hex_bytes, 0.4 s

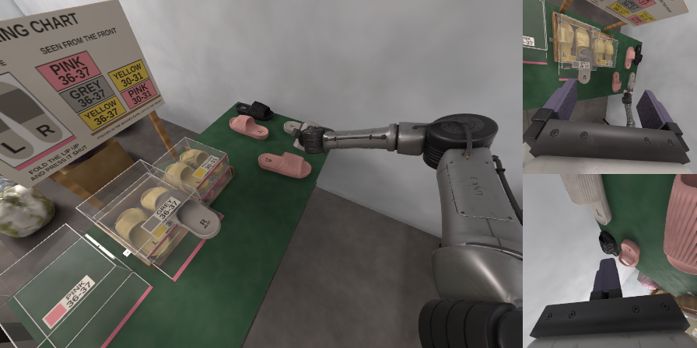R 156 505 607, -12 54 83, -39 74 -54, 0. L -339 7 105, -6 76 64, 45 -56 70, 94. Base. Head -36 52. Camera 661, 0 79 62, 100 0 0

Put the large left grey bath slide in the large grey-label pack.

C395A19F095F85A54BFEA800800800800800800000800800800800800
